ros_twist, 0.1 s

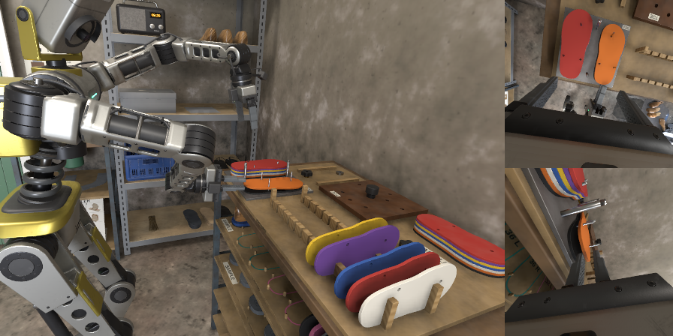R 518 -9 51, 100 -4 -8, 8 -2 100, 17. L 550 69 241, 21 1 -98, 7 -100 0, 110. Base. Camera 249 -863 439, 31 88 -35, 95 -31 7

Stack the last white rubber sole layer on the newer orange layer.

right_twist: {linear: {x: -0.079, y: -0.187, z: 0.012}, angular: {x: 0.54, y: 0.01, z: 0.01}}
right_gripper: {position: 0.020}
left_twist: {linear: {x: 0.000, y: 0.000, z: 0.000}, angular: {x: 0.00, y: 0.00, z: 0.00}}
left_gripper: {position: 0.110}
cmd_vel: {linear: {x: 0.000, y: 0.000}, angular: {z: 0.00}}
